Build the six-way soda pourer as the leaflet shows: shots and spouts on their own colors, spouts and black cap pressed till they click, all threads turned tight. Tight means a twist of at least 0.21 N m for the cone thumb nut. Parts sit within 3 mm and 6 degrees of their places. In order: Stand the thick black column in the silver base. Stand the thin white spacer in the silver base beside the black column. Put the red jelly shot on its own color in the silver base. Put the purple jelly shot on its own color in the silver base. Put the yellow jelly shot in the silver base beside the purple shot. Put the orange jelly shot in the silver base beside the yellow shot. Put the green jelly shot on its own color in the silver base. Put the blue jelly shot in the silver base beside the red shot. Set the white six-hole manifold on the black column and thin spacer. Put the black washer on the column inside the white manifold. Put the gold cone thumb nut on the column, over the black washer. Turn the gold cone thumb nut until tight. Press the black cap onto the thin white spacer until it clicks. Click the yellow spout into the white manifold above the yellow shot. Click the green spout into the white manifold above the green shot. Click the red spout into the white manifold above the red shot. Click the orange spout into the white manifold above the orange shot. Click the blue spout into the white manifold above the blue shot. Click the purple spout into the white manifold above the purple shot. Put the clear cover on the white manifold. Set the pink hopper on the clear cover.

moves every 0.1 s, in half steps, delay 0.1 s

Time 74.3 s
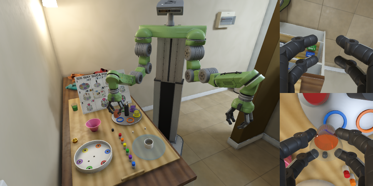C528 R459655473499600500599501488026t519479646i518521646m482520646r482479646e491617539 L627635413500600500559500419026t519521646i518479646m482479646r482522646e610594485

R586514507
R568518509
R548518511
R524510508
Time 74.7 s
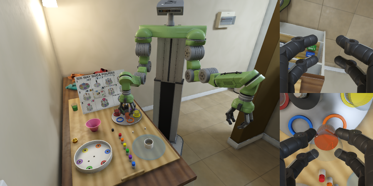C528 R477658473499600500599501488026t519479646i518521646m482520646r482479646e498621543 L628635413500600500559500419026t519521646i518479646m482479646r482522646e610594485

hold
R498500502
hold
R498500502
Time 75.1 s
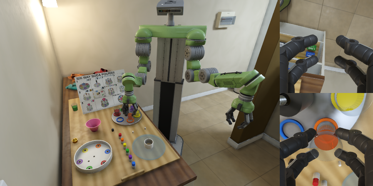C528 R481659474500600500599500488026t519479646i518521646m482520646r482479646e499623544 L628635413500600500559500419026t519521646i518479646m482479646r482522646e610594485

R498508502
R500516502500500502500
R500518502
R498516502e500506500
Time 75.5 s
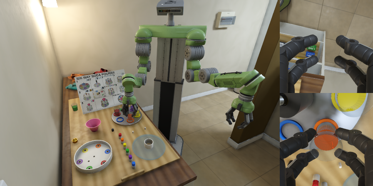C528 R481662474499600500599501488026t519479646i518521646m482520646r482479646e500625544 L628635413500600500559500419026t519521646i518479646m482479646r482522646e610594485

R498508502e500500500
Re500498498
hold
hold
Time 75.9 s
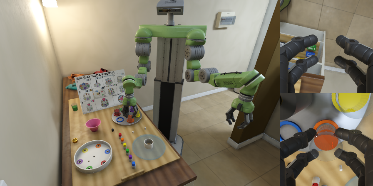C528 R481663474499600500599501488026t519479646i518521646m482520646r482479646e500625545 L628635413500600500559500419026t519521646i518479646m482479646r482522646e610594485

Rt500505499i500493498m500493498r500507498
Rt500502499i500498499m500497499r500503499
Rt500499500i500501500m500501500r500499500
R498502502t500499500i500501500m500501500r500499500
Rt500498500i500502500m500502500r500498500
Rt500498500i500502500m500502500r500498500
Rt500496500i500504500m500504500r500496500
hold
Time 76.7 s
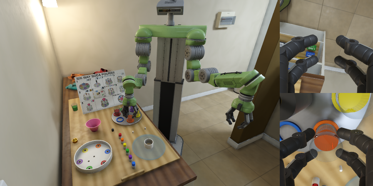C528 R481664474499600500599501488031t519476646i518523646m482523646r482477646e500625545 L628635413500600500559500419026t519521646i518479646m482479646r482522646e610594485

Ri500503500m500504500r500496500
Rt500499500i500503500
R500492502t500499501i500502501
R498468502t500499501m500502501
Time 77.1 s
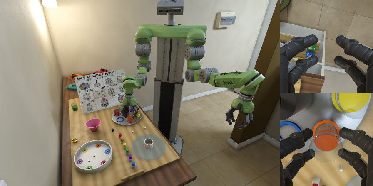C528 R481664474499600500599501488038t519473646i518527646m482527646r482473646e500625545 L628635413500600500559500419026t519521646i518479646m482479646r482522646e610594485

R496444503t500499501r500499501
R486430498
R472430490500498500500t500497500i500502500m500502500r500497500
R444448477500496500500r500498500
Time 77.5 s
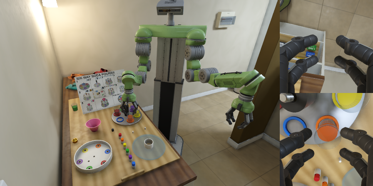C528 R479653473499600500599501488041t519471647i518529647m482529647r482471647e499618543 L628635413500600500559500419026t519521646i518479646m482479646r482522646e610594485

R416470469500494500500i500502500
R400484467500490500500
R394486468500488500500
R391486475498484500500
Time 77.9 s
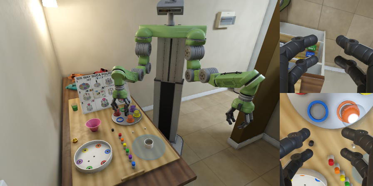C528 R464646467500600501600500493045t519469647i518530647m482531647r482469647e491609534 L628635413500600500559500419026t519521646i518479646m482479646r482522646e610594485

R390484483498480500500
R391484491498476502500
R390484495498470502500
R389486505498466502500
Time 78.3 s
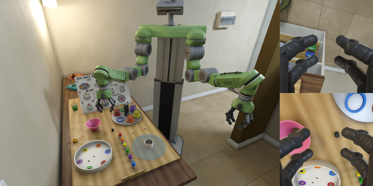C528 R440642462500600501600500507046t519469647i518531647m482531647r482469647e479603525 L627635413500600500559500419026t519521646i518479646m482479646r482522646e610594485

R389486514498462502500
R390488523498456500500
R394486533498452500500
R398486545498448502500
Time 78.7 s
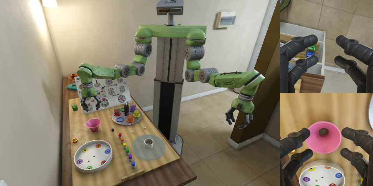C528 R416640464501600501594499535046t519469647i518531647m482531647r482469647e465595521 L627635413500600500559500419026t519521646i518479646m482479646r482522646e610594485

R401486554498442502500
R409486563498440502500e447478521
R414486570498438502500e449486526
R419486576500436502500e454490528
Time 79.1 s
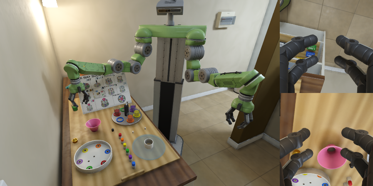C528 R395637475500600500571500570046t519469647i518531647m482531647r482469647e453588525 L627635413500600500559500419026t519521646i518479646m482479646r482522646e610594485

R426484581500434500500e458484531
R433486588500432500500e461484537
R437486589500434502500e465488538
R445492588500436502500e469494537
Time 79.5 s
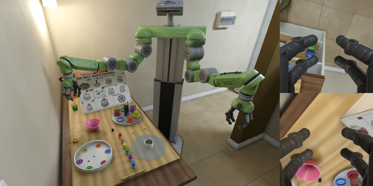C528 R378634492501600500530500595046t519469647i518531647m482531647r482469647e443584532 L627635413500600500559500419026t519521646i518479646m482479646r482522646e610594485

R452502582500440500500
R466532564500454500500
R479566546500468500500
R489590530500478502500
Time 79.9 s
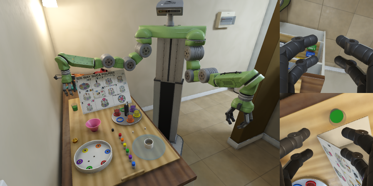C528 R367636509501600500488500599046t519469647i518531647m482531647r482469647e437583540 L627635413500600500559500419026t519521646i518479646m482479646r482522646e610594485

R492596524500484502500
R495580517500490500500
R496556513498494502500
R499530508498496502500
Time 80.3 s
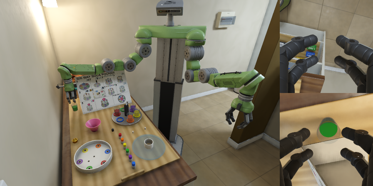C528 R365655514501600501475500597046t519469647i518531647m482531647r482469647e436593543 L627635413500600500559500419026t519521646i518479646m482479646r482522646e610594485

hold
hold
hold
hold
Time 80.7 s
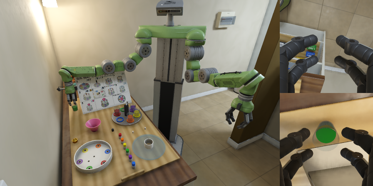C528 R364660515500600500473500596046t519469647i518531647m482531647r482469647e436596543 L627635413500600500559500419026t519521646i518479646m482479646r482522646e610594485

hold
R504498501
R504496501
R504496501
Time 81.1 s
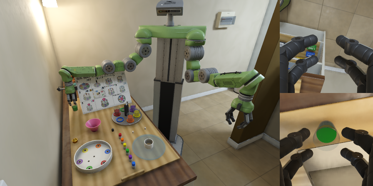C528 R365660515500600500473500596046t519469647i518531647m482531647r482469647e437596543 L627635413500600500559500419026t519521646i518479646m482479646r482522646e610594485

hold
hold
hold
R502514502
R505530503
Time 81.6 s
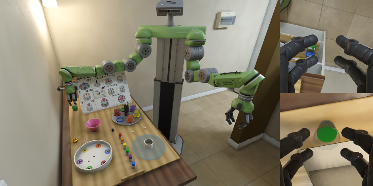C528 R365660515500600500473500596046t519469647i518531647m482531647r482469647e437596543 L627635413500600500559500419026t519521646i518479646m482479646r482522646e610594485

R505536503
R502528502
R500514502
R502502502
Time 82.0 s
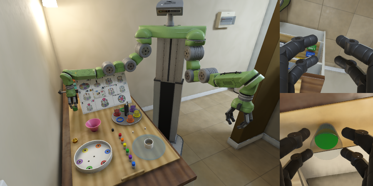C528 R365667515500600500473500596046t519469647i518531647m482531647r482469647e437599543 L627635413500600500559500419026t519521646i518479646m482479646r482522646e610594485

R502498502
Rt500503500i500497500m500497500r500503500
Rt500509500i500491500m500491500r500508500
Rt500512500i500488500m500488500r500512500
Rt500512500i500488500m500488500r500512500
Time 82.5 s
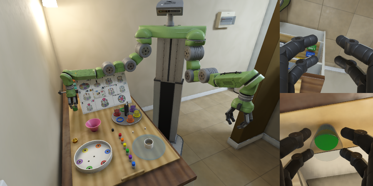C528 R365667515500600500473500596039t519472647i518528647m482528647r482472647e437599543 L627635413500600500559500419026t519521646i518479646m482479646r482522646e610594485

Rt500503499i500495499m500495499r500505499
Rt499505497i500492496m500491496r500508496
Rt499508496i500487494m500486494r500513494
Ri500488496m500487495r500512496
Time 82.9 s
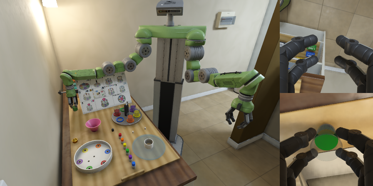C528 R365667515500600500473500596027t519478647i518521647m482522647r482478647e437599543 L627635413500600500559500419026t519521646i518479646m482479646r482522646e610594485

Ri500490497m500488496
hold
hold
R504470499
R507442495500498500500
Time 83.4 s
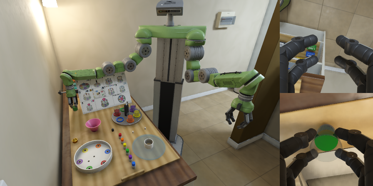C528 R365667515500600500473500596025t518479646i518520646m482521646r482478646e437598543 L627635413500600500559500419026t519521646i518479646m482479646r482522646e610594485

R516418483500496500500e506484489 Le500498498
R524408472500494500500
R532410459500490500500
R541418449502488500500
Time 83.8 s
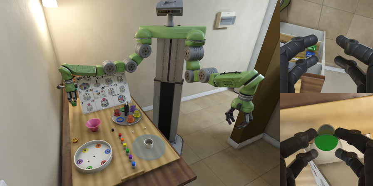C528 R368649511500600500470500595025t518479646i518520646m482521646r482479646e439594540 L627635413500600500559500419026t519521646i518479646m482479646r482522646e610594485

R551444437502486500500
R559470426500484498500
R566490421500482498500
R571496422500482498500
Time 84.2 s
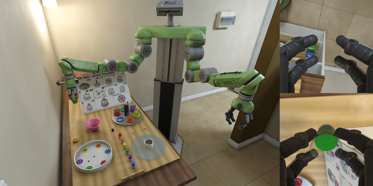C528 R379639496500600500459500591025t518479646i518520646m482521646r482479646e446591533 L627635413500600500559500419026t519521646i518479646m482479646r482522646e610594485

R575500425500482498500
R576500429500482500500
R580500433500482500500
R583500436500484500500
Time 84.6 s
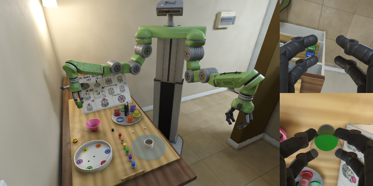C528 R393640481500600501448499586025t518479646i518520646m482521646r482479646e453592528 L627635413500600500559500419026t519521646i518479646m482479646r482522646e610594485

R586500440498484498500
R588500444498484498500
R591500447500484500500
R593500451500486500500
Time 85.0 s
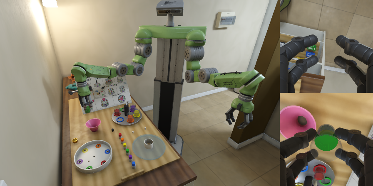C528 R411640467500600500438500578025t518479646i518520646m482521646r482478646e463595523 L627635413500600500559500419026t519521646i518479646m482479646r482522646e610594485

R596500456500486498500
R597500462500488498500
R598500468500488498500
R599500474500488498500
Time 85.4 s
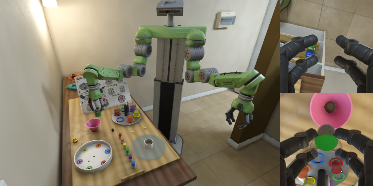C528 R432640457500600500430500572025t518479646i518520646m482521646r482478646e473597520 L627635413500600500559500419026t519521646i518479646m482479646r482522646e610594485

R602500480500490500500
R605502483500490500500
R603502488500490498500
R602500494500492498500e546500507
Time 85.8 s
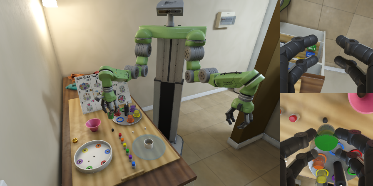C528 R454641451499600500425499566025t518479646i518520646m482521646r482479646e484599520 L627635413500600500559500419026t519521646i518479646m482479646r482522646e610594485

R605500500500494498500
R606500504500494498500
R604502508500494498500
R603500510500494500500
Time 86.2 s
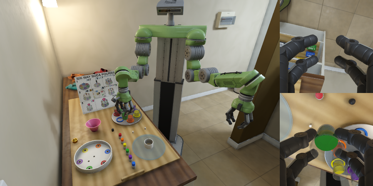C528 R477641450500600500421500561025t518479646i518520646m482521646r482478646e495600523 L628635413500600500559500419026t519521646i518479646m482479646r482522646e610593485

R602502516
R602500520502498498500
R599500523502496498500
R593500524
